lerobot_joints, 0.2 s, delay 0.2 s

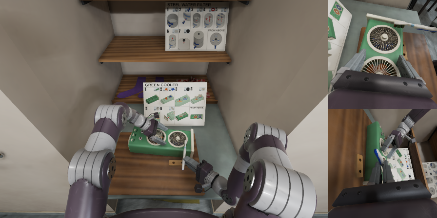R joints 25 26 67 107 -65 -85 79, 369 -112 140, 72 66 -23, 27 4 96, 10. L joints -3 60 14 69 -120 -61 -135, 534 -4 111, -8 -75 -66, -99 11 0, 90. Torso joints 756. Base. Camera 24 -1 816, 72 0 -69, 0 -100 0
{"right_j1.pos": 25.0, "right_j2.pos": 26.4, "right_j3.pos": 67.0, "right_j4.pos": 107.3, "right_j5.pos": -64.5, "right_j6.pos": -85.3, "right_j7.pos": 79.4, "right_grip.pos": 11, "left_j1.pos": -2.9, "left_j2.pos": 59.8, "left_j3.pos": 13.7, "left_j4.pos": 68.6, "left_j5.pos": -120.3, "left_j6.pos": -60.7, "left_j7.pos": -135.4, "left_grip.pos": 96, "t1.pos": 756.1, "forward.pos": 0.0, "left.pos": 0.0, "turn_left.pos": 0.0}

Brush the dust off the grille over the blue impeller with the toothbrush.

{"right_j1.pos": 5.0, "right_j2.pos": 27.6, "right_j3.pos": 69.1, "right_j4.pos": 107.4, "right_j5.pos": -45.8, "right_j6.pos": -93.9, "right_j7.pos": 81.5, "right_grip.pos": 0, "left_j1.pos": -3.0, "left_j2.pos": 59.8, "left_j3.pos": 14.1, "left_j4.pos": 68.7, "left_j5.pos": -120.0, "left_j6.pos": -59.8, "left_j7.pos": -136.2, "left_grip.pos": 96, "t1.pos": 755.8, "forward.pos": -0.1, "left.pos": 0.0, "turn_left.pos": 0.0}
